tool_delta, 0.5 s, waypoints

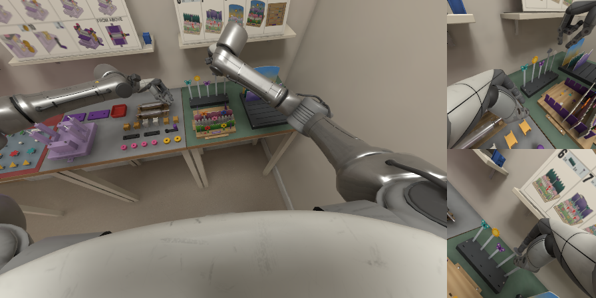R -35 410 655, -1 98 22, -43 -20 88, 3, tips 16 37 135, 17 65 135, 7 47 80, -11 43 71. L -253 493 550, 52 84 -13, -15 -5 -99, 4, tips 16 -36 135, 17 -65 135, 7 -47 80, -11 -44 71. Base. Camera 619, 0 86 50, 100 0 0

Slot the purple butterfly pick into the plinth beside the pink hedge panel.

R538543564498477520499t500500500i500500499m500499499r500500500 L495483487491498506499t500500500i499500500m500500500r500500500 B500500500
